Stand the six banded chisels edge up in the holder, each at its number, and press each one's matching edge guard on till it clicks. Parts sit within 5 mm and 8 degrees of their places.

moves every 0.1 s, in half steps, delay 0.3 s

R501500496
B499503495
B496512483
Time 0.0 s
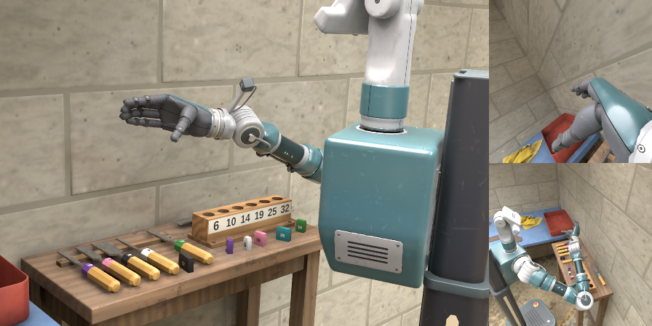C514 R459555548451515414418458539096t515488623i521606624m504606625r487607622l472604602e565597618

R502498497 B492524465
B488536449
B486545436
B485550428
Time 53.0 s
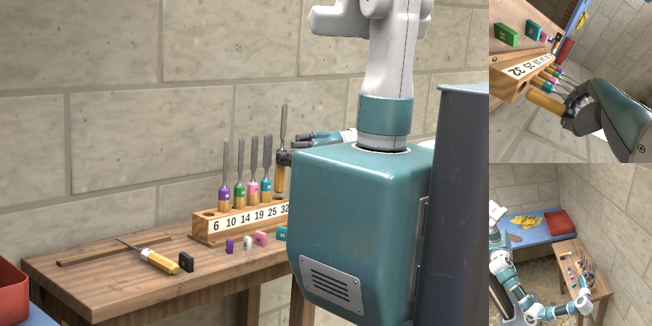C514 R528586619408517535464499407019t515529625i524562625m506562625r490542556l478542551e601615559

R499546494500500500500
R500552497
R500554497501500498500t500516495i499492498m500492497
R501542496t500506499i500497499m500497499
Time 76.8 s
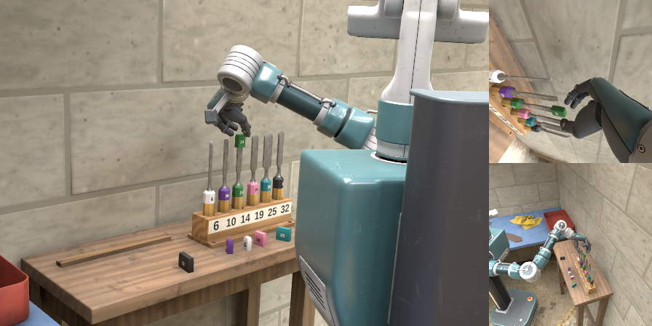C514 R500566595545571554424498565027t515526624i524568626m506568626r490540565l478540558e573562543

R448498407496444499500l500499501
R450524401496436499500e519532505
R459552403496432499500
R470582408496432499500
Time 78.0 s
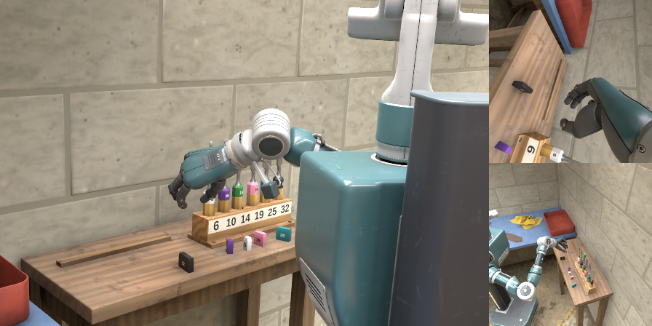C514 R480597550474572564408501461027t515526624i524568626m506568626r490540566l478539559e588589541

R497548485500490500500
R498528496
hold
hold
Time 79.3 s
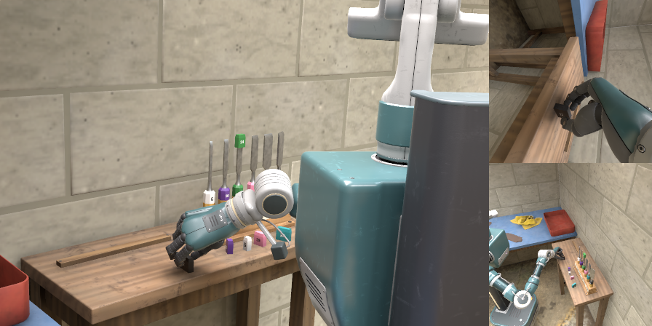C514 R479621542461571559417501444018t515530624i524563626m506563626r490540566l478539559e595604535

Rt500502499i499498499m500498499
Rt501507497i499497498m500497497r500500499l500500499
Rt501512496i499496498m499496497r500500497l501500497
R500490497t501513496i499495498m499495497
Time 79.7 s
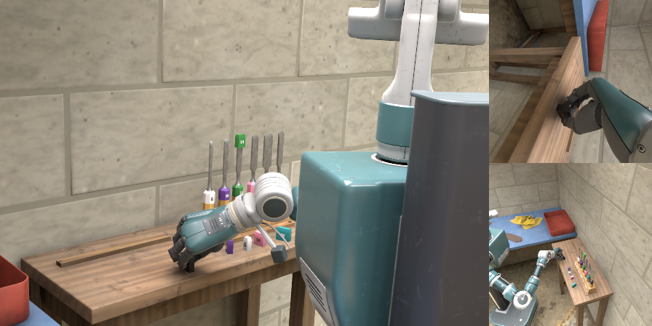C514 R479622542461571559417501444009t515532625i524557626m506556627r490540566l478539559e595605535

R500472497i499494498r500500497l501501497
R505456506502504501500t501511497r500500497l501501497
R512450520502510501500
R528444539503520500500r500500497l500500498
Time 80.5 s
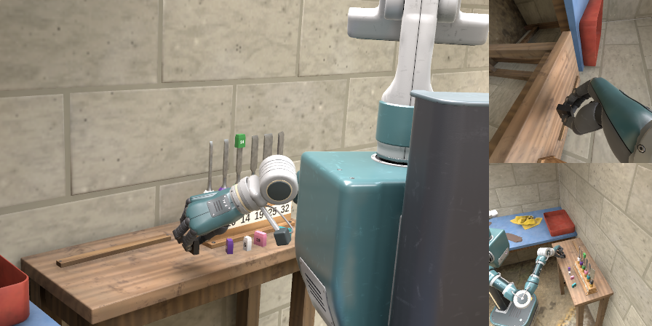C514 R482612546464570562414501449007t515534624i524556625m506556625r490540560l479540554e596600537

R560414579500538500500m500495498r500501499l500501499
R561414578500538500500
R563414579498536499500
R562416581498536499500r500501499l500501499
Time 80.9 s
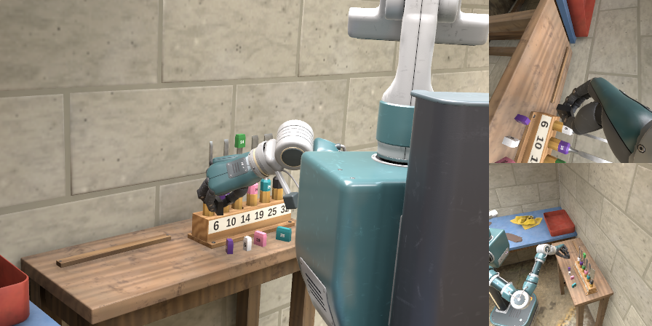C514 R494596562481569570404501472007t515534624i524556625m506556625r490541557l479540552e600592541

R561418585498536499500
R559426594500536500500
R553434602500536500500
R545446611500536500500
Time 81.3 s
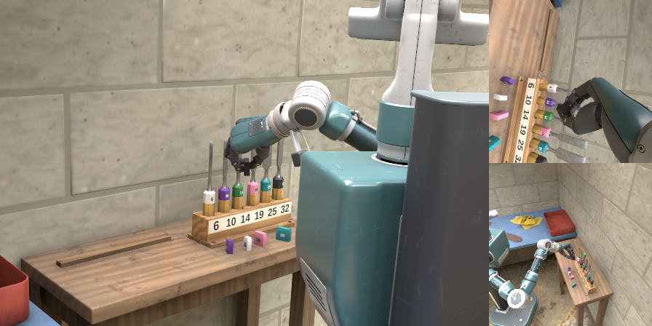C514 R507579578499570571400501497008t515534624i524556625m506557625r490542557l478541551e604581543

R536456614500534500500
R530468605502530501500
R521478584503524500500
R513492555503516500500
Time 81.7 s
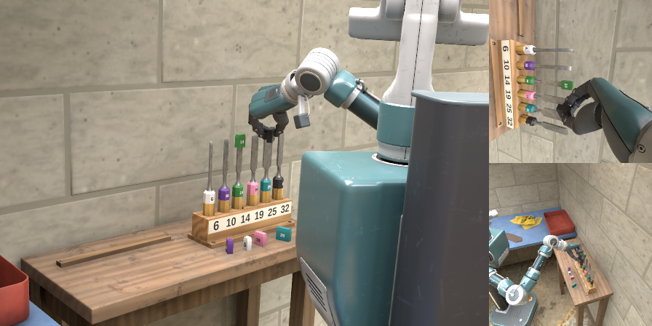C514 R519566598516571569402501522007t515534624i524556625m506557625r490542556l478542551e603571545

R504508528
R501514508
hold
hold
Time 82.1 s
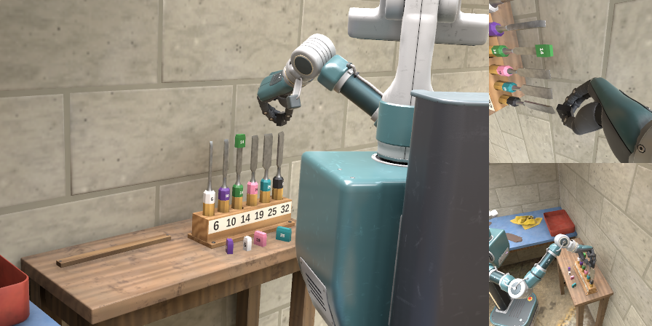C514 R525561616528571565408501539007t515534624i524556625m506557625r490542556l478542551e597565545

hold
hold
R496508502500498503500
R495516504499496504500
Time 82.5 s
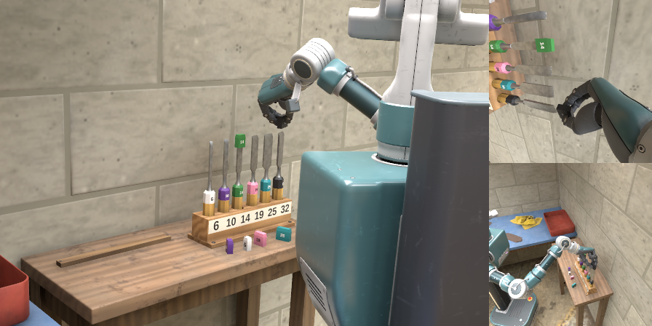C514 R525563618528571565408501539007t515534624i524556625m506557625r490542556l478542551e597566545

R496518502
R498512499
R498512496e508502499
R498516496e508504499
Re500506500
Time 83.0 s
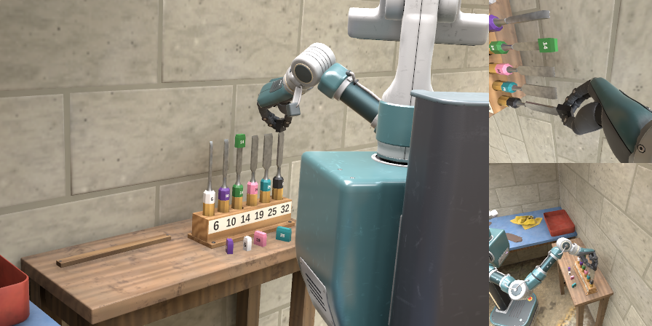C514 R525565619526572565407499538007t515534624i524556625m506557625r490542556l478542551e598568545

R497504498
hold
hold
hold
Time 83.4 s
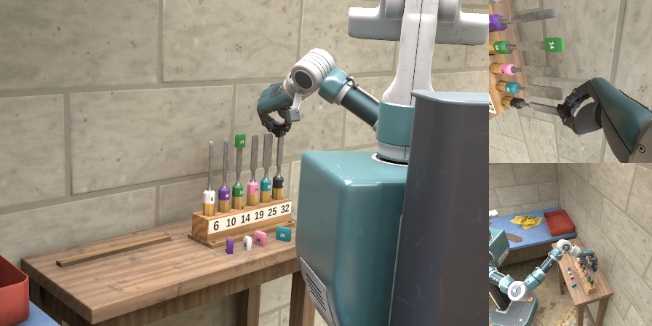C514 R525568618526571565407499538007t515534624i524556625m506557625r490542556l478542551e599569545

R500510497
R500518497499498502500
R501524498
R500520497
hold
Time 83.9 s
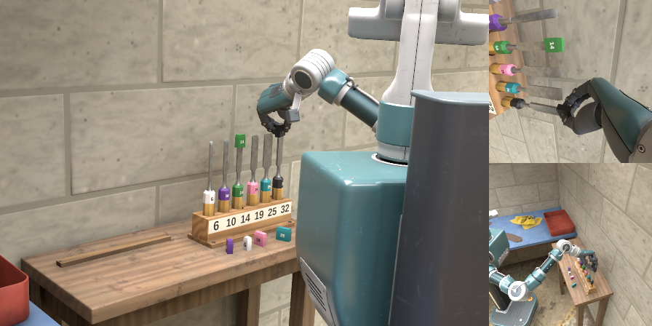C514 R524569618526571565407499538007t515534624i524556625m506557625r490542556l478542551e599570545

hold
R499496502
R499484502498502499500
R497484500500512500500
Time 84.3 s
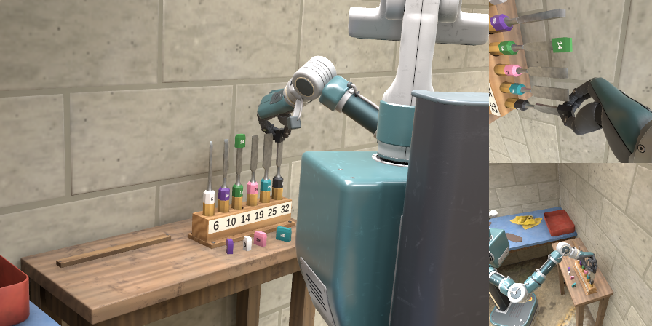C514 R525572618524572565407498537007t514534624i524556625m506557625r490542556l478542551e600572545

R498486496500522500500
R496494495501528498500
R497494498501530498500
R496498499500532500500
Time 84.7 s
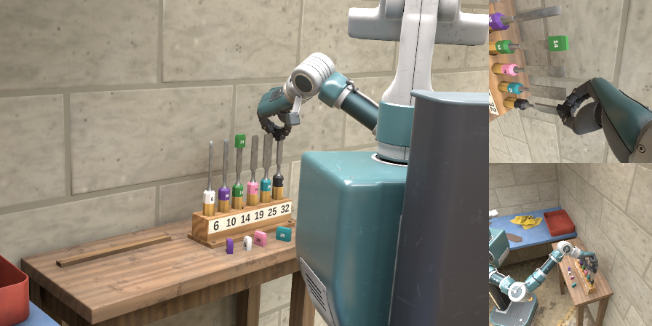C514 R525570619526572564408498540008t515534624i524556625m506557625r490542556l478542551e599571545

R496498499500532500500
R496498499500530500500
R497496498501528498500
R500498497501518498500
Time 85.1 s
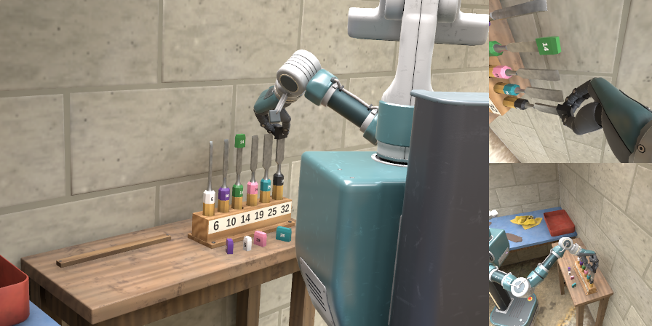C514 R525569619539572557418499557008t515534624i524556625m506557625r490542556l478542551e593568545

hold
R500498497502502501500
hold
R497498498500500500500
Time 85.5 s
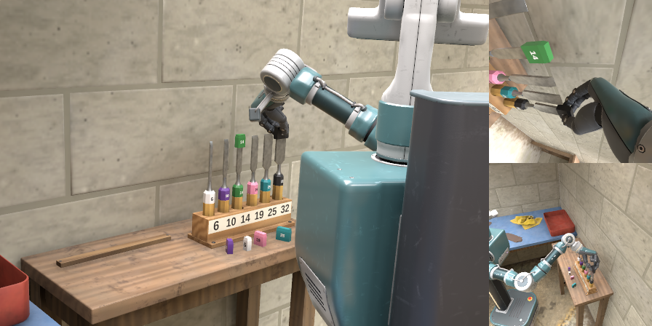C514 R525569619549572549430499571008t515534624i524556625m506557625r490542556l478542551e586566545

hold
hold
hold
R498506496t501508498i499495499m500497499
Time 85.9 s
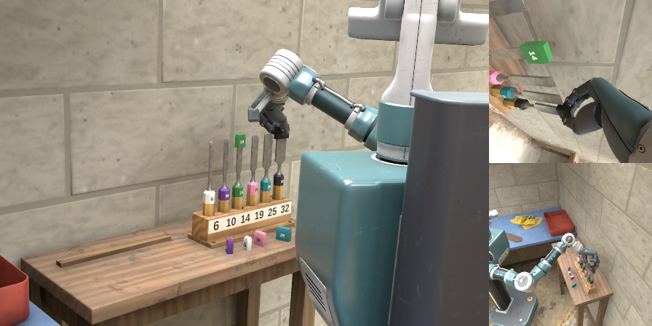C514 R525569619549572549431498572008t515534624i524556625m506557625r490542556l478542551e586566545

R498514496t500502500i500499500m500499500
Rt500499500i500501500m500501500
R500504497t500499500m500501500
Rt500498500i500502500m500502500
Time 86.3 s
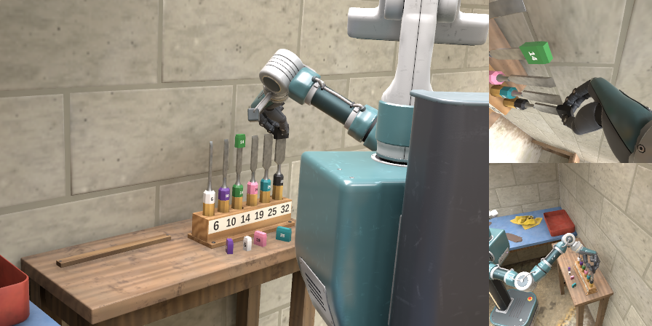C514 R525570619549572549430499572008t515534624i524557626m506557626r490542556l478542551e586566545

Rt500498500i500503500m500503500
Rt500494500i500508500m500508500r500499502l500499501
Rt500493500i500509500m500509500r500499504l500499503
Rt500496500l501498506
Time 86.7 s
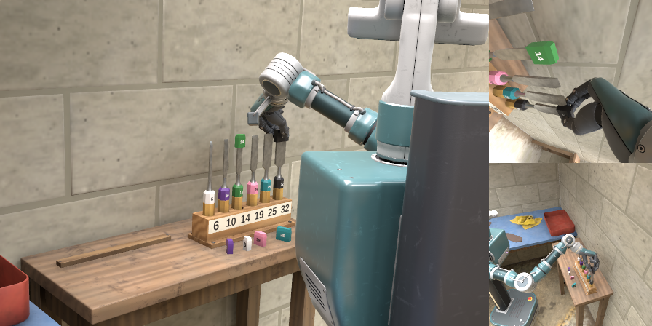C514 R525571618549572549430499572012t515532625i524558626m506558626r490542556l478542551e587567545

R500494497i499503500r500499506
R498478499l500500502
R498462496500496500500r500499505l500500502e499474502
R500458487500482500500r500500502
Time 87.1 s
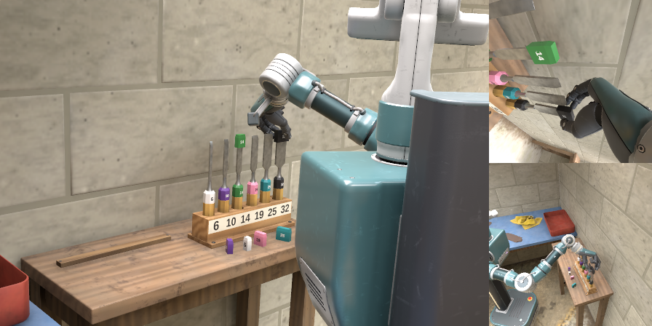C514 R525572619549572549430499572027t515525625i524567626m506567626r490541560l478540554e587567545

R503462480498466499500r500500502l501499503
R508470473498450499500l500500502
R507476468498438499500
R510490465498434499500
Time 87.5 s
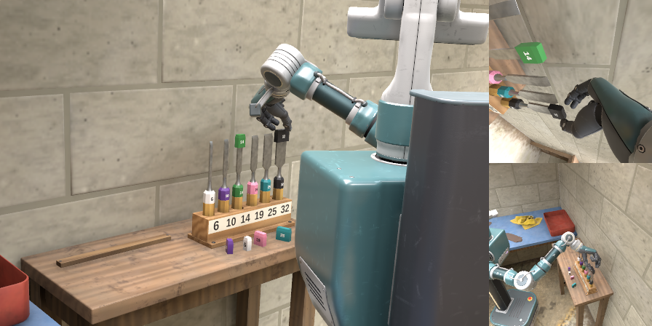C514 R525566618547572551427499568028t515525625i523568626m506568626r490540565l478539558e588564545

R508506463498434499500
R509524462498434499500
R511538460499434502500
R513550460500434503500
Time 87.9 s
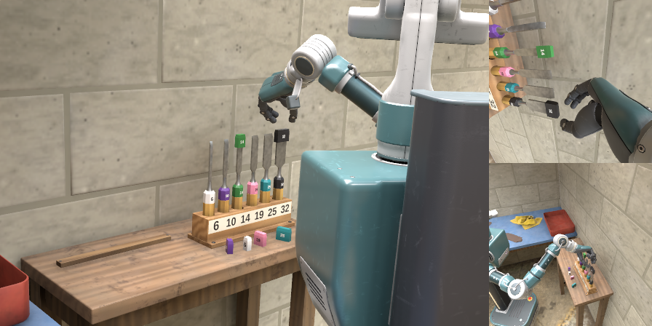C514 R526561613525572565407500535028t515525625i523568626m506568626r490540566l478539559e600567545

R513562460500432503500
R512572461502432501500
R512582461500434500500
R511594463500434500500
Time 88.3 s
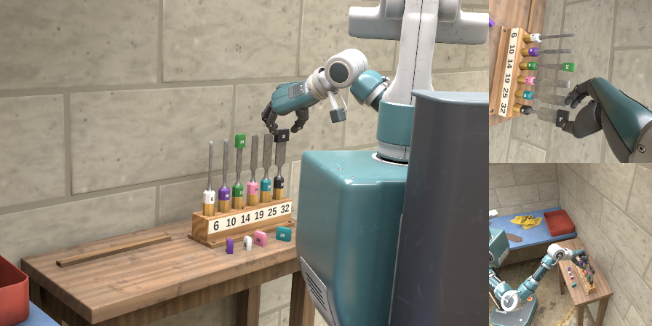C514 R527568606493572569400500491028t515525625i523568626m506568626r490540566l478539560e612576542

R510602465500434500500
R509610466500434500500
R507610468500436500500
R506600472500446500500
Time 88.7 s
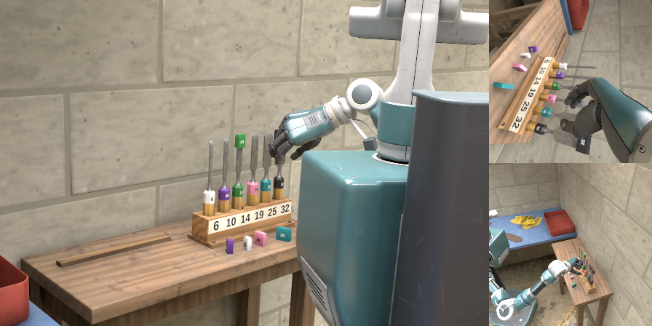C514 R528583598463571560415499448028t515525625i523568626m506568626r490540566l478539560e618587538

R504582478502458501500
R501564486503474500500
R501548493501488498500
R498526496
